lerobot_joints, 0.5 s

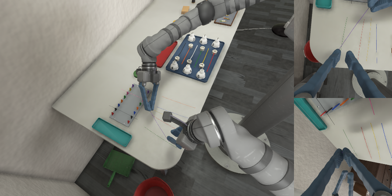R joints 60 23 -60 66 110 -69 100, 685 -22 99, 19 69 -70, -76 -35 -55, 0. L joints 54 35 -55 97 88 -96 36, 614 127 109, 31 -28 -91, -69 -73 -1, 13. Camera 676 312 688, 1 -55 -84, -98 16 -12
{"right_j1.pos": 59.9, "right_j2.pos": 23.3, "right_j3.pos": -60.5, "right_j4.pos": 65.9, "right_j5.pos": 109.9, "right_j6.pos": -69.1, "right_j7.pos": 99.8, "right_grip.pos": 0, "left_j1.pos": 54.2, "left_j2.pos": 34.6, "left_j3.pos": -54.9, "left_j4.pos": 97.2, "left_j5.pos": 88.1, "left_j6.pos": -96.5, "left_j7.pos": 35.5, "left_grip.pos": 10}

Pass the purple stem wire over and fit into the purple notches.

{"right_j1.pos": 56.2, "right_j2.pos": 23.4, "right_j3.pos": -50.8, "right_j4.pos": 57.2, "right_j5.pos": 127.7, "right_j6.pos": -81.1, "right_j7.pos": 71.6, "right_grip.pos": 0, "left_j1.pos": 47.3, "left_j2.pos": 37.1, "left_j3.pos": -50.4, "left_j4.pos": 105.1, "left_j5.pos": 86.9, "left_j6.pos": -85.6, "left_j7.pos": 21.2, "left_grip.pos": 11}
